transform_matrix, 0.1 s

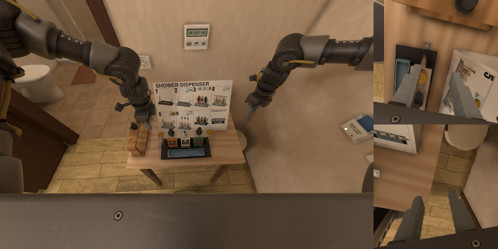R 524 -313 1010, 0 0 -100, 48 -88 0, 34. L 462 173 1001, 0 0 -100, 100 0 0, 40. Base. Head 0 56. Camera 122 0 1497, 56 0 -83, 0 -100 0
right matrix: 0.878 0.479 -0.003 0.524 0.479 -0.878 0.001 -0.313 -0.002 -0.002 -1.000 1.010; gripper: 0.034
left matrix: -0.004 1.000 0.002 0.462 1.000 0.004 -0.002 0.173 -0.002 0.002 -1.000 1.001; gripper: 0.040
base: 0.000 0.000 0.000
head: -0.002 0.980

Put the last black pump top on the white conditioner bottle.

right matrix: 0.878 0.480 -0.001 0.524 0.480 -0.878 0.001 -0.314 -0.001 -0.001 -1.000 1.010
left matrix: -0.379 0.925 0.002 0.466 0.925 0.379 -0.002 0.197 -0.003 0.001 -1.000 0.998
